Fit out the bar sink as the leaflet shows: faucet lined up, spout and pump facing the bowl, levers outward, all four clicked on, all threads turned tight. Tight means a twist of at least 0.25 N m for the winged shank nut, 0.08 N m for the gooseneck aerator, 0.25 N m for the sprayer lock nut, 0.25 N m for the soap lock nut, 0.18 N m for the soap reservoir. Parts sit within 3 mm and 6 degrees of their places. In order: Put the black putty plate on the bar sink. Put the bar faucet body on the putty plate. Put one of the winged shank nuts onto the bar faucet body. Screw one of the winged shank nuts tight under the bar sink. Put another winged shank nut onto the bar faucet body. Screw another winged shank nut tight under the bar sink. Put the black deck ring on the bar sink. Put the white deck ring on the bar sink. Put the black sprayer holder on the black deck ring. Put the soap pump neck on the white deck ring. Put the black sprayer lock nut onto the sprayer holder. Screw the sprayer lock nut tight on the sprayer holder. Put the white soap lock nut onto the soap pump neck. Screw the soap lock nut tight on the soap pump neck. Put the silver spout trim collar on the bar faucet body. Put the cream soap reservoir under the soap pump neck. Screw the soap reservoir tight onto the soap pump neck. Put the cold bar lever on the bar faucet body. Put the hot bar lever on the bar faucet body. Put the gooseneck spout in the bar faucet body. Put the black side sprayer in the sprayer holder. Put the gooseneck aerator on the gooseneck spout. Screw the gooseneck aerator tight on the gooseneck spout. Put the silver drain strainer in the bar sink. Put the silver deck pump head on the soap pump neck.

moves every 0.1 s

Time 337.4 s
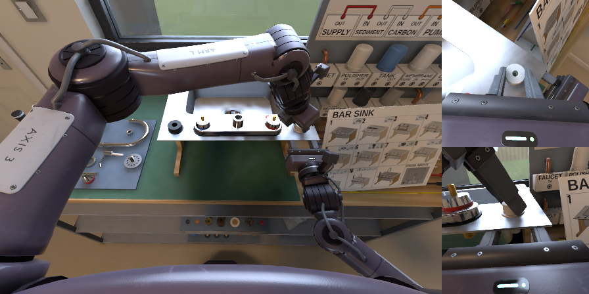C553 R561612348500500600600500500047e609606221 L561606347546585526550499414031e458543308 E500553

R492499506
R496499514
R498499516
R499499515
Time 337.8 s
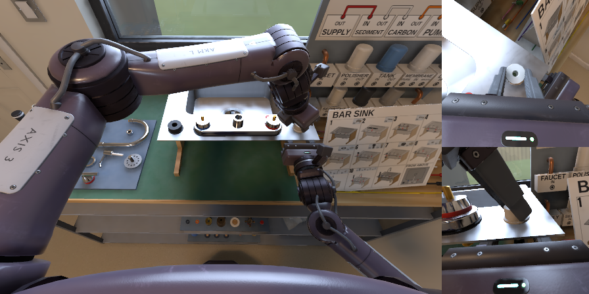C553 R559612353501500600600500499047e606609224 L561606348545585526551500414031e458543308 E500553

R503499509
R507499501
R506499492
R502499486e508491494
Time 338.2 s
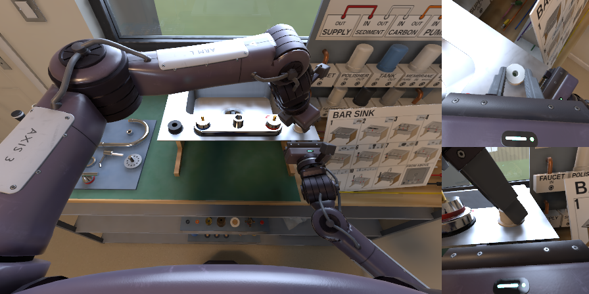C553 R562612353500500600600500500047e607608224 L561606347546585526550499414031e458543308 E500553

R500499489
R500499495
hold
hold
R500499492
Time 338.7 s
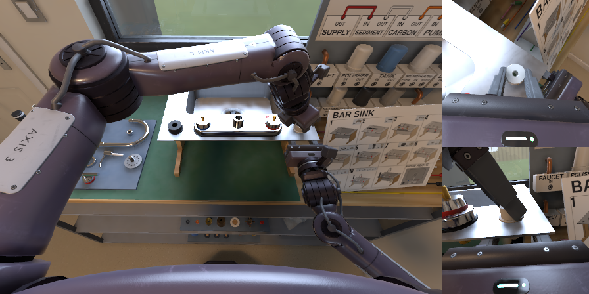C553 R562612351500500600600500500047e609607223 L561606347546585526550499413031e458543308 E500553

R499499485
R496499488
R492499496
R492499506
